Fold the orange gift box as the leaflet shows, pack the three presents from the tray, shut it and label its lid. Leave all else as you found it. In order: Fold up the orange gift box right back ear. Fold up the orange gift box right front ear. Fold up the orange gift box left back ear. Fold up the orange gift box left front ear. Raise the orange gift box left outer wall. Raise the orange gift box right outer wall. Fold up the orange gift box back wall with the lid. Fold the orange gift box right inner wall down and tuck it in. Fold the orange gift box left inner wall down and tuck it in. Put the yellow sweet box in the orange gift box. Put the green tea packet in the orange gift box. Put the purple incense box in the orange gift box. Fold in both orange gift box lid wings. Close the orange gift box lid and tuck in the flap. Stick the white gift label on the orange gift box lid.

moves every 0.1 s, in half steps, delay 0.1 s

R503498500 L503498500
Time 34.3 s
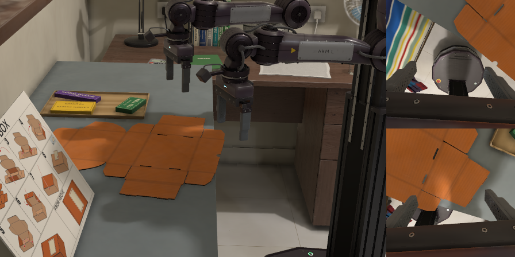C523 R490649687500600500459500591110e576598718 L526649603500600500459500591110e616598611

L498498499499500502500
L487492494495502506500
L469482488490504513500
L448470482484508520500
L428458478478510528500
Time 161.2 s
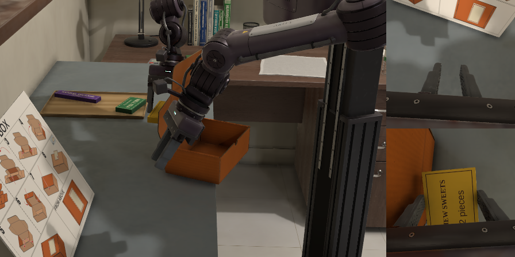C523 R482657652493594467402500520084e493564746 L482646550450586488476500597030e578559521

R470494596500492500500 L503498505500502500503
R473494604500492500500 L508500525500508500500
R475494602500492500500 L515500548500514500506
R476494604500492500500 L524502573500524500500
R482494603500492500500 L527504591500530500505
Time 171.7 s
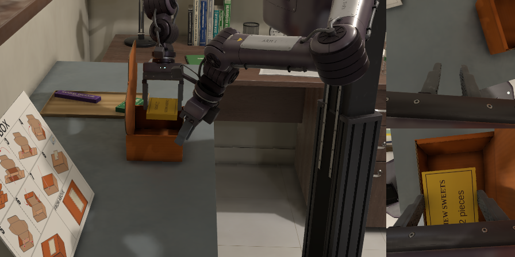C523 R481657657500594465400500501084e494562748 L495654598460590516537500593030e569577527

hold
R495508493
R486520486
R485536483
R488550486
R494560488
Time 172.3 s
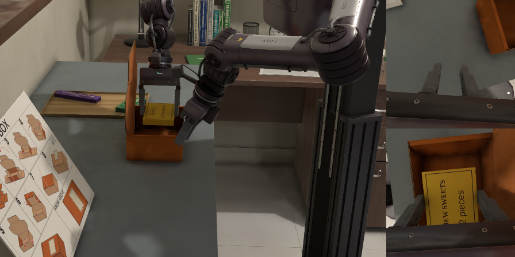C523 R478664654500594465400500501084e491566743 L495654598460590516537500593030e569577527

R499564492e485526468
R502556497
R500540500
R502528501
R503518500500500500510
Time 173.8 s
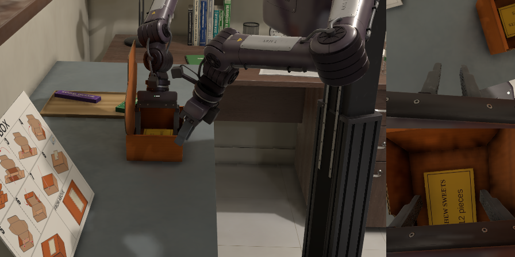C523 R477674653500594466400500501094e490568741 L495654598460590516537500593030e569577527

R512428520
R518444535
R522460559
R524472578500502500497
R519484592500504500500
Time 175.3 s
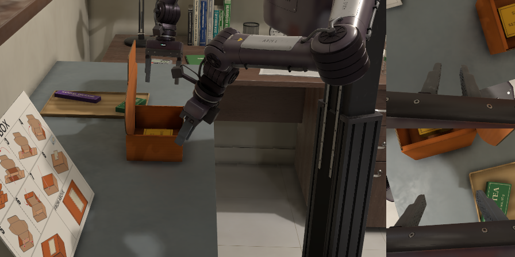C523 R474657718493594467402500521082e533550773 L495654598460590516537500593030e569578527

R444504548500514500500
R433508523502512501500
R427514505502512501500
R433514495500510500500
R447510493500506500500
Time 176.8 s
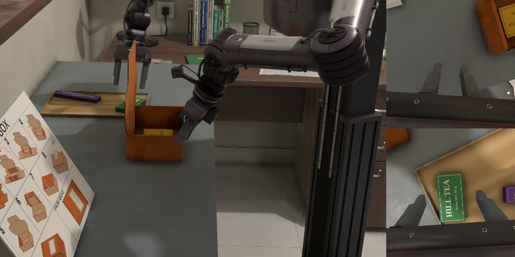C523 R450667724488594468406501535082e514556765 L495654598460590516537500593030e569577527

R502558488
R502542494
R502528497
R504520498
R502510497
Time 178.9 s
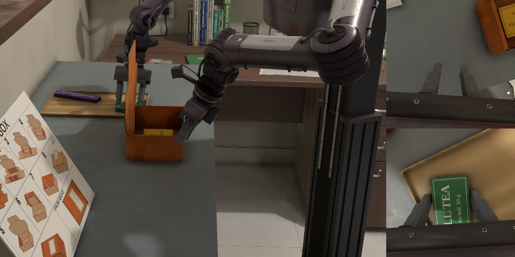C523 R450682722488594468406500535061e509561761 L495654598460590516537500593030e569577527

R503498500500500500497
hold
R503498500500500500497
hold
R501498498500500500497
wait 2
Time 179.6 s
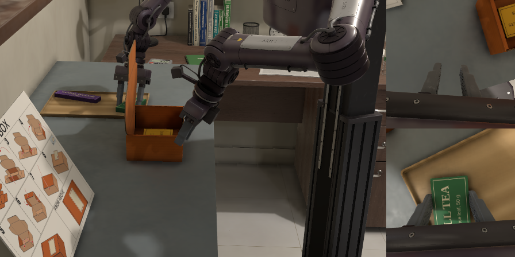C523 R450682722488594468406500535057e508561761 L495654598460590516537500593030e569577527

R503474500502500501497
R504448498
R513436500500498500500
R527434501500492500500
R546436503500486500500
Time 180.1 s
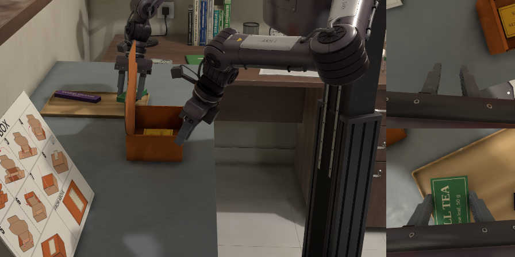C523 R452669722488594468406500533057e516556766 L495654598460590516537500593030e569577527

R563442501500484500500
R566452491500482500500
R564464477498482499500
R560476453498482499500
R560486435500482500500
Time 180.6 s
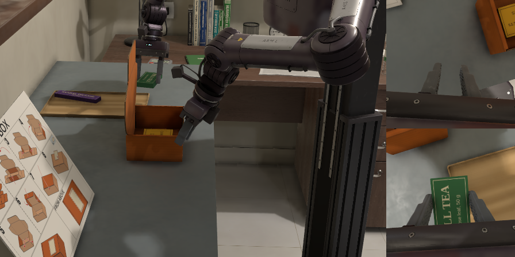C523 R469658718494594466401500517057e528551772 L495654598460590516537500593030e569577527

R560490425500482500500
R559490417500484500500
R548492411500486500500
R535496405500488500500
R519498400
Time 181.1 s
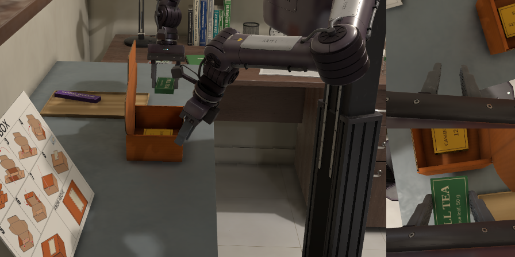C523 R482656694499594466400500503057e522553769 L495654598460590516537500593030e569577527

R507500395498496499500e418524458
R502500394498496499500
R500500398500496500500
R499502399
R492502401
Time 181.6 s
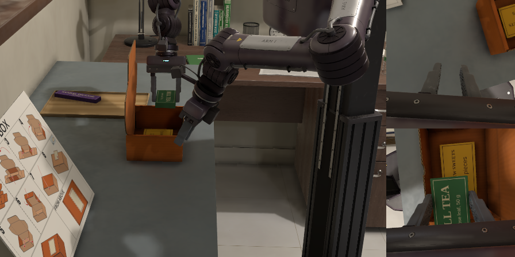C523 R482657666501594466400501499057e500560755 L495654598460590516537500593030e569577527

R492500417
R492500440
R495498468e475500467
Re490496487
hold
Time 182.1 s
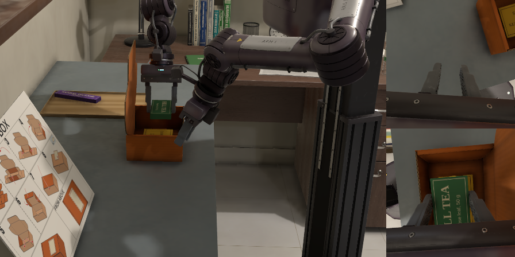C523 R480657652501594466400500499057e491562744 L495654598460590516537500593030e569577527

hold
hold
hold
R494514501
R490532503502502501500
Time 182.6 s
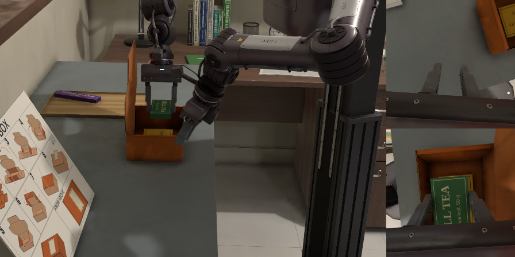C523 R479659652501594465400500500057e491563744 L495654598460590516537500593030e569577527

R490552503
R493566502
R498562503
R500546503
R502530501
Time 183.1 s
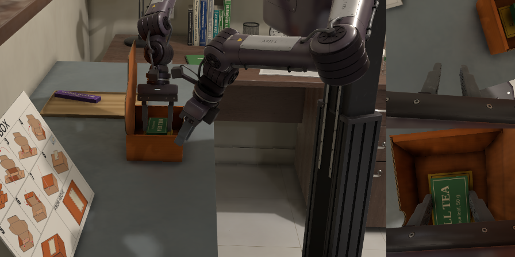C523 R477674653500594466400500500057e490570740 L495654598460590516537500593030e569577527

R503520500500502500510
R503510500
hold
R502498501
hold
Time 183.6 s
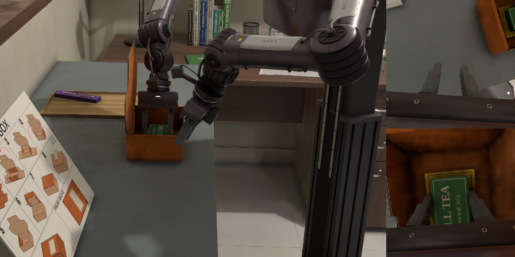C523 R477677653500594466400500501067e490571739 L495654598460590516537500593030e569577527

hold
R503494500
R503474500e496484502
R503452500
R506436505499502502500
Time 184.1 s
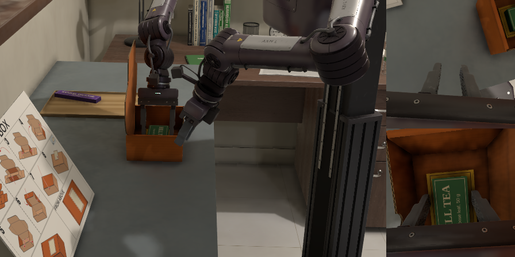C523 R477672653500594466400500501067e490568740 L495654598460590516537500593030e569577527

R510432516499506502500
R517442537500512500500
R519454556499518502500
R517468578499526502500
R512478594499530502496 L502498501
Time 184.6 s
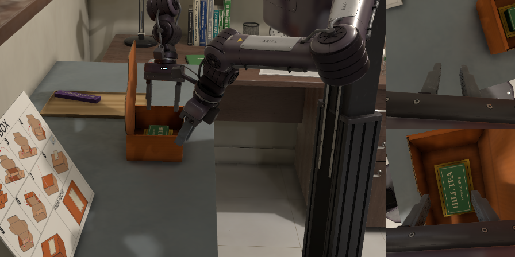C523 R481657665493594466401499516067e501561755 L495654598460590516537500593030e569577527

R506488602498532503500
R499494604498532503500
R496498604498532503500
R493498602498532503500
R484498597498534503497
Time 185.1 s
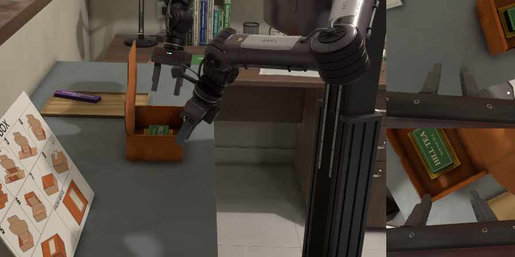C523 R480656693480592467411497545063e527551771 L495654598460590516537500593030e569577527

R470498592500534503500e559484519
R458498582500534503500
R448498571498536503500
R445500569498536503500
R444498570499536504500
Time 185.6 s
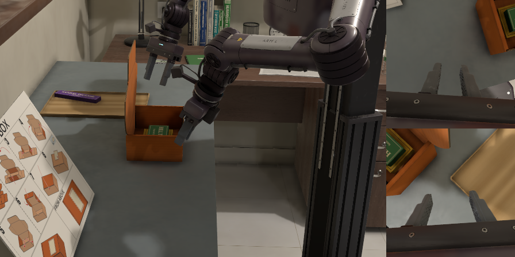C523 R468656716468591474431496572060e537548774 L495654598460590516537500593030e569577527

R445498569499536504500
R445498566498536503500
R443498559498536503500
R439500548499536504500
R434504534499536504500
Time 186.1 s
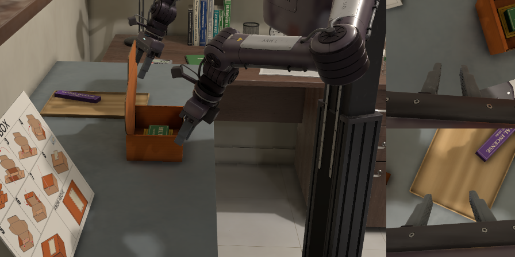C523 R452656733458590485460496591060e534549773 L495654598460590516537500593030e569577527

R430504524499536504500
R431504516499536504500
R432504515498536503500
R432506515498536503500
R431506516499536504500
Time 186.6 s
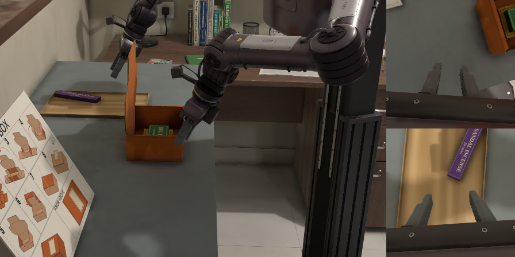C523 R432658739453588499493497600060e520554769 L495654598460590516537500593030e569577527

R432506515499534504500
R432504515499534504500e436516462
R432504515498536503500e434514455
R433504516498536503500
R447506512499528502500
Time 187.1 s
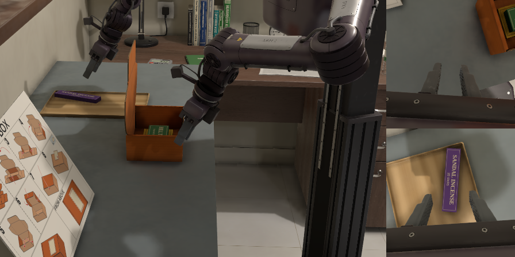C523 R412660744453587513527500596060e504558758 L494654598460590516537500593030e569577527

R463502508500520503500
R482498503500512503500
hold
hold
hold
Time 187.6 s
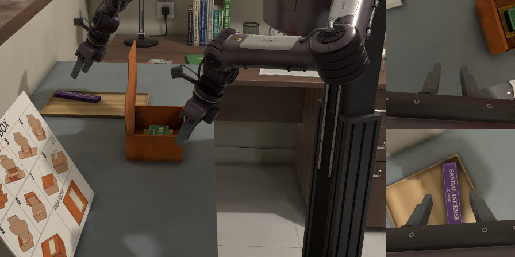C523 R407661745453587518536500593060e500560754 L495654598460590516537500593030e569577527

R499518502
R492542504500498500500
R492558504
R492564504500496500500
R495556503
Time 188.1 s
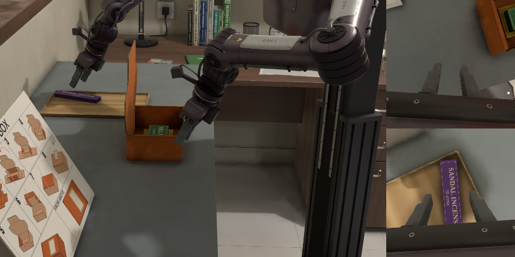C523 R404673746453587517535500594060e496566749 L494654598460590516537500593030e569577527

R499542502
R501528498e483520473
R501518498
hold
hold
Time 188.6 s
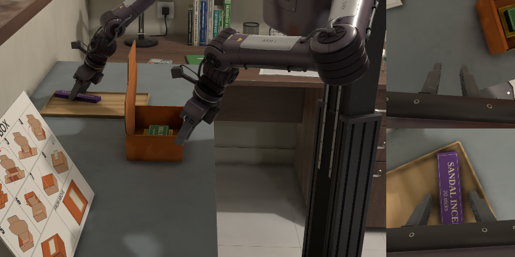C523 R404681746453587517534500594060e493571744 L495654598460590516537500593030e569577527

R503498500
R503498500500500500497
hold
R504496498
R504496498502500501497
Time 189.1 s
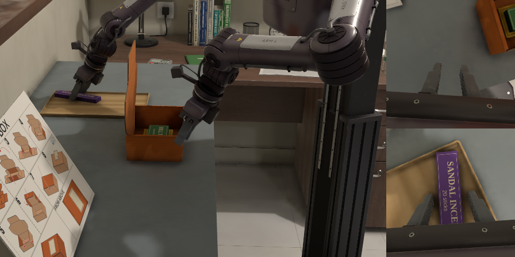C523 R404681746453587517534500594057e493571744 L495654598460590516537500593030e569577527

hold
R503498500500500500497
hold
R503496500500500500497
hold
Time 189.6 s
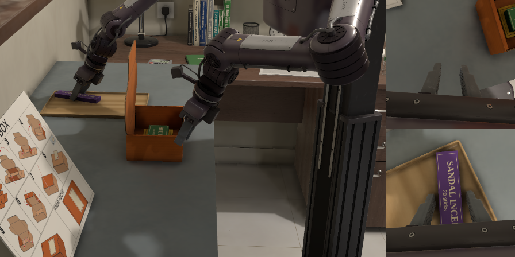C523 R404681746453587517534500594048e493571744 L495654598460590516537500593030e569577527

R501496498500500500497
hold
R504498498500500500497
hold
R503496500500500500497
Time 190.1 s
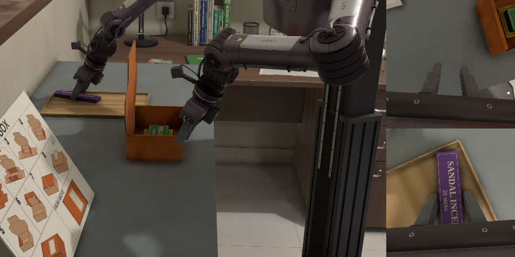C523 R404681746453587517534500594042e493571744 L495654598460590516537500593030e569577527

hold
R501496498502500501497
hold
R504498498500500500497
hold
R503498500500500500497
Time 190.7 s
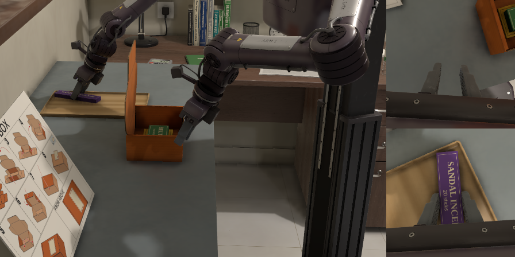C523 R404681746453587517534500594035e493571744 L495654598460590516537500593030e569577527

R503498500
hold
R503498500500500500497
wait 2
R503474500
R506450499
R512442497500496500500
R524446496500488500500
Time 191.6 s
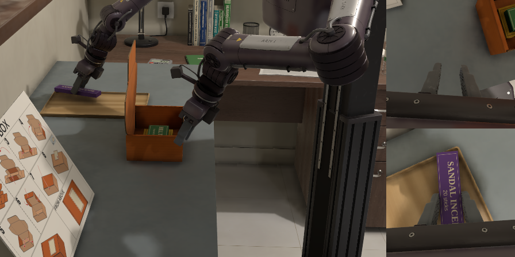C523 R405673746453587517533500594035e496566749 L494654598460590516537500593030e569577527

R541458494500480500500
R557472492500472500500
R566478491500466500500
R569480491499464502500
R572480491499464502500
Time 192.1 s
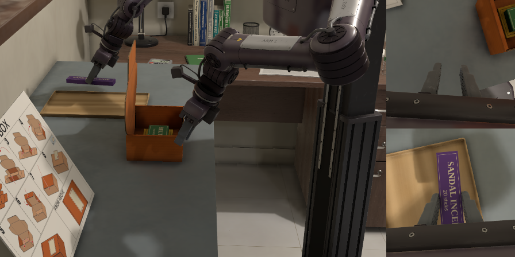C523 R419665744450586504507500600035e510558763 L495654598460590516537500593030e569577527

R573480489500464500500
R573480489500464500500
R573480489498464499500
R574480490498464499500
R571480488500464500500
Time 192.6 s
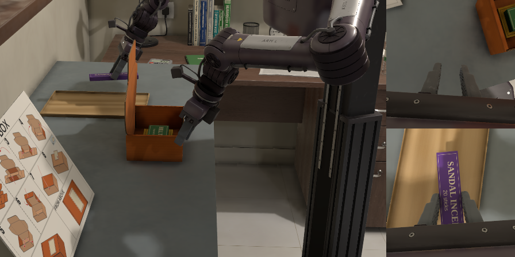C523 R439660741452587486473500596035e527551771 L495654598460590516537500593030e569577527

R570484479500464500500e549486516
R569486468500464500500e542490511
R565488454500464500500e529492505
R562492445500464500500e520492503
R560494438500464500500
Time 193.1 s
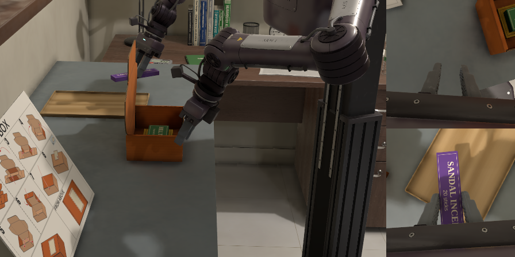C523 R457657732459587471442500581035e539548774 L495654598460590516537500593030e569577527

R561494433500464500500
R561494436500464500500
R562494435500464500500
R561494433500464500500
R556494430500464500500
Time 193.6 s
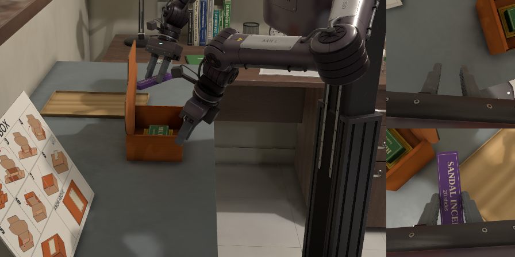C523 R473656714471587459417500556035e540546774 L495654598460590516537500593030e569577527

R544496420498464499500
R531498410498464499500
R522500402500464500500
R514500396500464500500
R512500392500466500500
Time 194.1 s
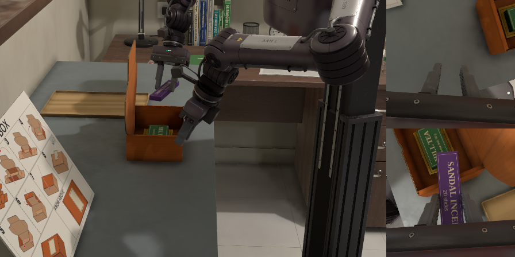C523 R481656688488586451403500525035e526551771 L494654598460590516537500593030e569577527

R508500394500468500500
R502502394500474500500e409534450
R496502399500480500500
R492500417500484500500
R495500439500490500500
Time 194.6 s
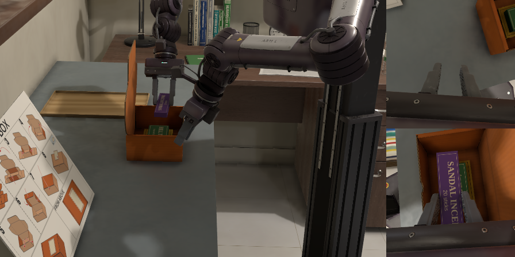C523 R480657661500587450400501502035e504560758 L494654598460590516537500593030e569577527

R498498468
hold
hold
hold
R503500500500498500500
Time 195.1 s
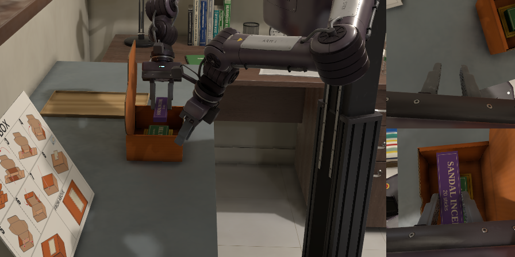C523 R480657657500587450400500500035e501562755 L495654598460590516537500593030e569577527

hold
R498506499 L500498497502502501500
R494518501500502500500 L498496493502504501500
R492532501 L497494488500506503500
R490546503 L492490484500508503500
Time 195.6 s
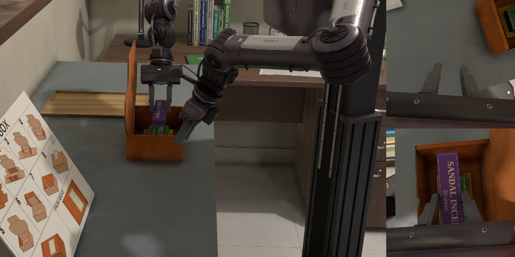C523 R478661657501587450400501500035e500563753 L494653596459589518540500592030e570576527

R494550501 L491490483502510504503
R499542502 L491492480502510504500
R502530501 L491492480503510502500
R502520501 L491490480503508502500
R503512500500502503510 L491490483500508503500
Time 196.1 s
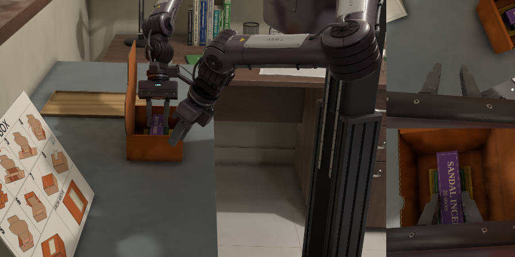C523 R477672657501587450400501500035e498568750 L491651591459588524548499588030e574574525

L491490483500510503500
R503490500500500500512 L491490480502510504504
R503470500 L491490480502510504500
R506452502500500500513e504476511 L492492481503510502500
R509440507 L492492481503508502500
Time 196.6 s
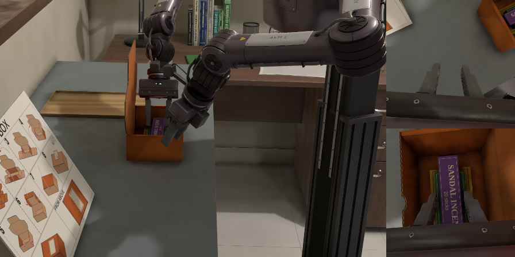C523 R478667657500587450400500500048e499565752 L487649586459586529556499583034e576571524

R518434512 L492490481502508504500
R526432518 L491490483500510503503
R523434513 L491490483500510503500
R511438499 L491490483502510504500
R501430483500498500500 L491490480503508502500
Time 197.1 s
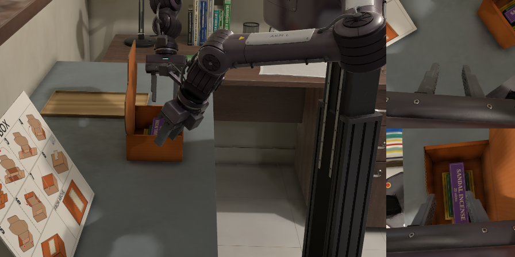C523 R482649660499587450400500501048e505558759 L485646581459585534564500577037e577570523

R496414473 L491490480503508502500
R495402471500498500500 L491492480502510504500
R497396469500496500500 L492492481500510503500
R497396469e474472482 L492490481500510503503
R495396471502498501500e469470478 L491490483502510504500
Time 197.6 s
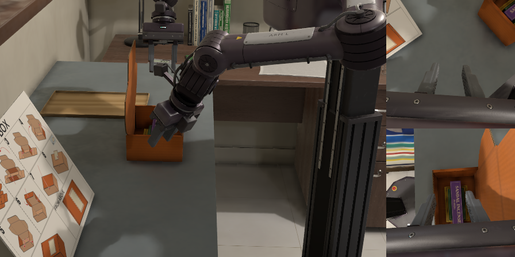C523 R480623652500587450400499498048e502553757 L481644575460583539570500571037e577568523

R490398471502498501497e469470475 L491490483503508502500
R482400471500496500500e469468465 L491490483503508502500
R477400471500496500500 L491490483502510504500
R474400472502496501500 L492490481500510503500
R467406474502496501500 L492490481500510503500
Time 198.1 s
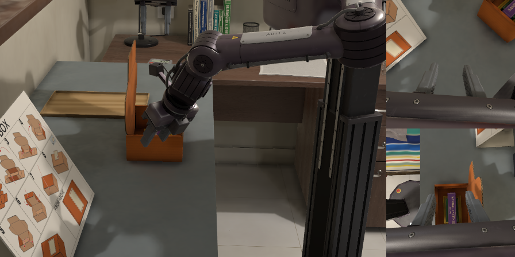C523 R475595644501587451400499496045e494544749 L478642570462581544576501565040e576567522

R459414478502494501500e474452456 L491492483502510504500
R451432484502494501500e484442462 L491492483503508502500
R444452494502494501500e491448467 L492490484502508501500
R443474508502490501497e494462475 L492490484500510503500
R443496521502488504500e497474482 L491490483502510504500
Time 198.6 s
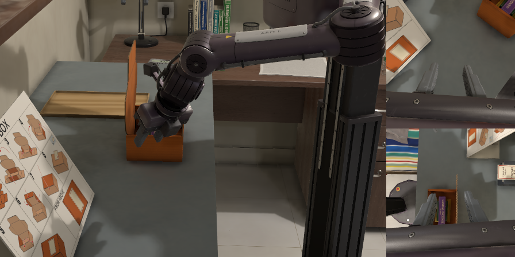C523 R460579641504588453401498489042e490531740 L476640565464579549582502557040e574566523

R440522534503488505500e496490489 L491490483502510504500
R437542544505488504500e492504491 L492490484500510503500
R432556543503488502500e487510484 L492492484502508501500
R427564537500492503500 L491492483503508502500
R433560526500494503500 L492490484502508504500
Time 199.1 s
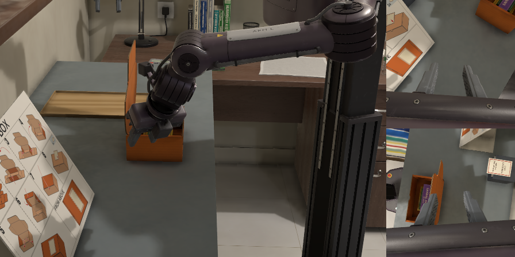C523 R442591651507589455403496478042e488532737 L473638560466577554587503550040e570565523

R445548518 L494490488500508503500
R468530511502498501500 L499494492
R488512506
hold
hold
